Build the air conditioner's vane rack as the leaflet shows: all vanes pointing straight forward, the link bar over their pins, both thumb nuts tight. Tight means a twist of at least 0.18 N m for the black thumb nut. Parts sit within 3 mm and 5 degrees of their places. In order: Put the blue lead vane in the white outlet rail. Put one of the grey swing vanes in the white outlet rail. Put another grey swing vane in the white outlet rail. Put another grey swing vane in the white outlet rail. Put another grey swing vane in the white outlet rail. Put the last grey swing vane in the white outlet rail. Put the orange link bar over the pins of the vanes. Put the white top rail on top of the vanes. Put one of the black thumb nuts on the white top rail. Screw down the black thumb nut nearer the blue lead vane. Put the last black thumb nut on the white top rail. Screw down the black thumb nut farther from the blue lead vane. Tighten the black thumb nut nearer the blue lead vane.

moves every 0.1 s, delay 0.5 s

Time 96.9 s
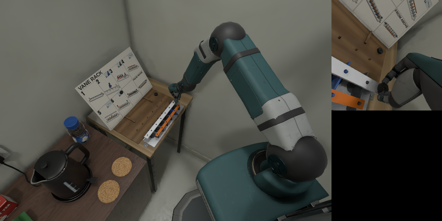C552 R518700430517598511439502579008t510530624i516561624m507544563e546570365

R504500501497513507500
R504500501497513508500
R504500500497512507500t516539481
R504500500498508505500
R503500500
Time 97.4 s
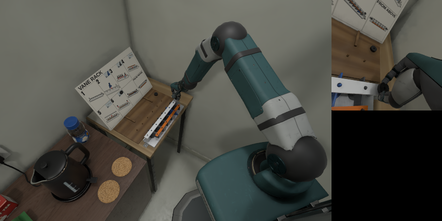C552 R519700431505600500458503591008t509530624i517561624m507545563e548570366

Rt517539480
hold
Rt516534485i505471486
Rt506515496i501487496
Rt499499500i501500500
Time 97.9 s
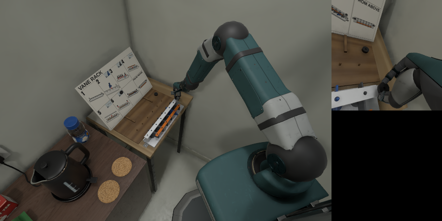C552 R519700431492600495477503597008t509530624i517561624m507545563e549570366

Rt499497500i501502500
Rt500496500i500504500
Rt503491500i499509500m500499504
Rt504493500i498510500m500499506
Rt504497500i499505500m500500506
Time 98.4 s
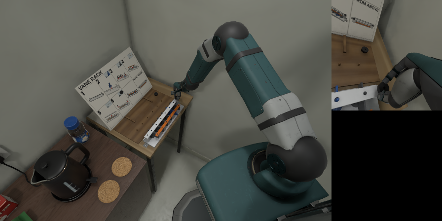C552 R519700431491600495477502597009t510530624i516562625m507545563e549570366

Rt503500500i499500500m500500506
Ri500498500m500499505
R499499500
R499499499502495498500m499500502
R499500499505490494500t501501500
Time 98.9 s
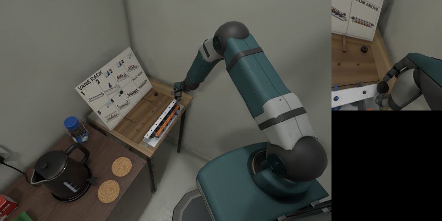C552 R520700431491600495478503597022t512522624i516572625m507544566e549570366

R499500499507487493500m500500501
R498500498507486492500
R499500499507486492500
R499500499507487492500
R498501498507487492500
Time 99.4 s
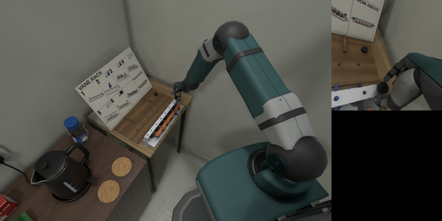C552 R519700431493600496475502597021t514521624i515572625m506543573e549569366

R498501498507487492500
R499500498507487491500
R499500498507487491500
R499500498508487491500
R499501498508487491500
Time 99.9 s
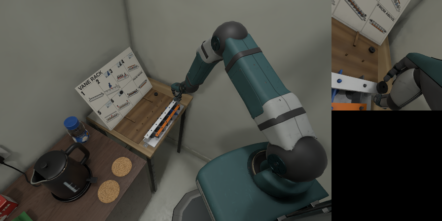C552 R519700431507599509451495587020t515522624i516572625m506543574e547569366

R499501498508488491500
R499501498508488491500
R499501498508488491500
R499501498508488491500
R499501498508488491500
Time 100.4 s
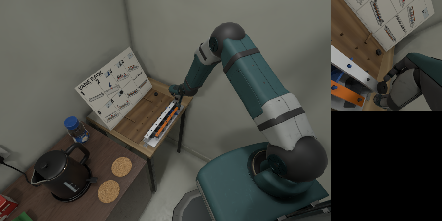C552 R519700430519595526430494571020t515522624i516572625m506543574e546570365

R500501499507489491500
R500501499505493494500
hold
hold
Rt500502500i500498500
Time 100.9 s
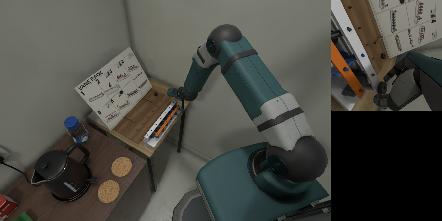C552 R519700430526585546415499552020t515522624i516572625m506543574e544571365

Rt500503500i500496500
Rt500503500
Rt500503500i500496500
Rt500503500i500496500
hold
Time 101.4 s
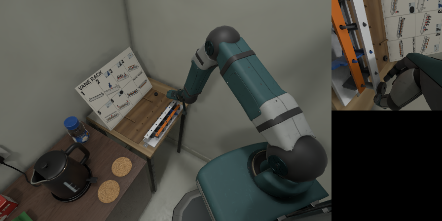C552 R519700430528579555410503543020t515522624i516572625m506543574e543572365

Rt500498500i500496500
Ri500496500
Rt500499500i499500500
R501499501495504502500t501512498i501489497m500500499
R501499502490509505500t502527491i504475489m500500497
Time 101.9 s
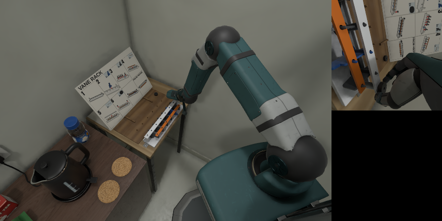C552 R519700430528579555410503543013t515527624i516566625m506543574e543572365

R501498503488512507500t504538483i507464480
R501498503488512507500i507465481m500500497
R501498503490512507500t506537483i507465482m500500497
R502498503491513507500m500500497
R502498503491513507500t508538482i506466482m500500497
R503498503492512507500
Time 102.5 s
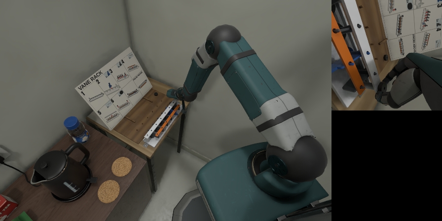C552 R519700430529584547412503548009t515529624i515563625m507543573e544571365

R503499503493512507500t509539481m500500497
R504499503494512507500t507537482m500500497
R504499503494512507500
R504499504495513507500m500501498
R505499503495513507500
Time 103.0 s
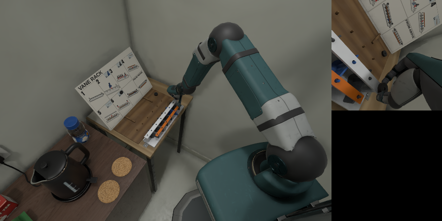C552 R518700430524594523426503567009t512528624i517561624m507544568e545570365

R505499503495512507500
R506499503496512507500
R506499503497513507500t511536482m500501499
R507499503497513507500
R507499503497513507500t514537483m500500499
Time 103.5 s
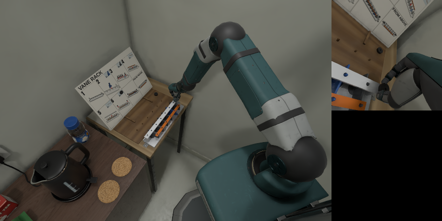C552 R518700430515599507442503582007t513530623i517560624m507544564e546570365

R507499503497513508500
R507499503498513508500
R507499502499509505500
Rt515537482i505468483
hold
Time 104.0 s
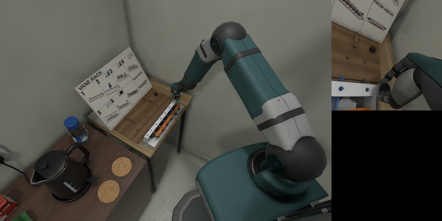C552 R518700430502600498462503592007t510531623i518560624m507545563e547570366

hold
Rt509524491i502479491
Rt501504499i501496499
Rt499499500i501501500
R506498502t499497500i501503500
